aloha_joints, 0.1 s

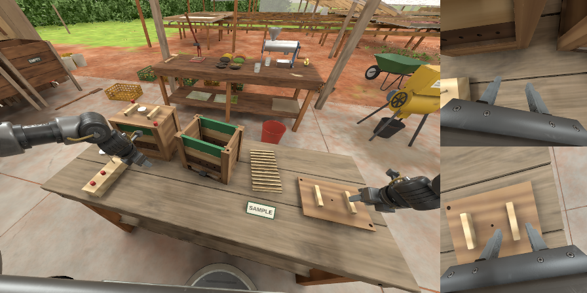R joints 99 84 -120 113 -54 -19 -56, 422 -546 909, 33 -6 -94, -18 -98 0, 50. L joints 94 56 -112 104 -56 -15 -75, 559 389 930, 34 -4 -94, -48 -87 -14, 52. Torso joints 782. Base. Head 3 45. Camera 131 4 1481, 71 4 -71, 5 -100 0
[1.649, 0.975, -1.955, 1.817, -0.976, -0.258, -1.308, 0.47, 1.732, 1.472, -2.102, 1.979, -0.939, -0.331, -0.971, 0.45, 0.782, 0.000, 0.000, 0.000, 0.050, 0.785]

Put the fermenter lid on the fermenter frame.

[1.648, 0.974, -1.955, 1.816, -0.976, -0.258, -1.309, 0.47, 1.664, 1.419, -2.126, 1.914, -0.849, -0.331, -0.990, 0.45, 0.782, 0.000, 0.000, 0.000, 0.050, 0.785]
